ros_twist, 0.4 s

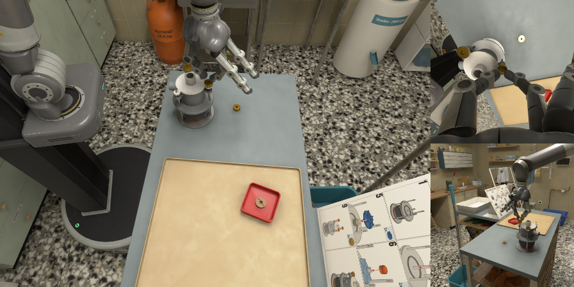R 523 -54 1054, 0 0 -100, 86 -50 0, 6, tips 0 -16 176, 30 125 157, 0 14 178, -30 125 157. Camera 476 -603 1563, 6 53 -85, 99 -14 -2

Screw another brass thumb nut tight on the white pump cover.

twist: {linear: {x: 0.000, y: 0.001, z: 0.000}, angular: {x: 0.00, y: 0.00, z: 1.89}}
gripper: {position: 0.006}
thumb: {thumb_x: 0.000, thumb_y: 0.000, thumb_z: 0.000}
index: {index_x: 0.000, index_y: 0.000, index_z: 0.000}
middle: {middle_x: 0.000, middle_y: 0.000, middle_z: 0.000}
ring: {ring_x: 0.000, ring_y: 0.000, ring_z: 0.000}
